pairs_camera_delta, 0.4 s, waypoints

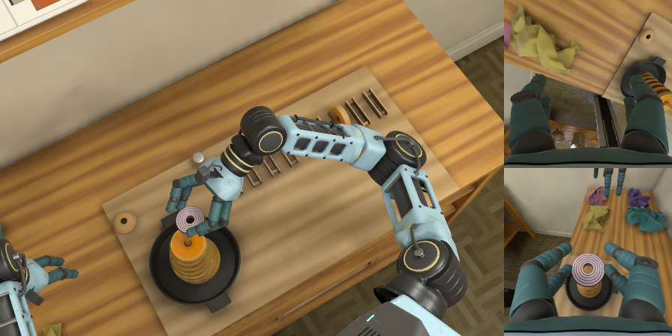R -120 92 1155, -63 71 30, -64 -70 32, 43, tips 19 -30 131, 19 30 131, -19 32 131, -19 -32 131. L -382 230 1120, 2 39 92, 62 -72 29, 112, tips 19 66 131, 19 -66 131, -19 -66 131, -19 66 131. Base. Camera 1408, -2 -39 -92

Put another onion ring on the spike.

R: position x=-16 y=+14 z=+0 rotation rx=+0.1 ry=-0.7 rz=+0.2 grip=+1 thumb thumb_x=+0 thumb_y=+0 thumb_z=+0 index index_x=+0 index_y=+1 index_z=+0 middle middle_x=+0 middle_y=-17 middle_z=-3 ring ring_x=+0 ring_y=+17 ring_z=-4 | L: position x=+0 y=+0 z=+0 | base forward=+0 left=+0 turn_left=+0.0
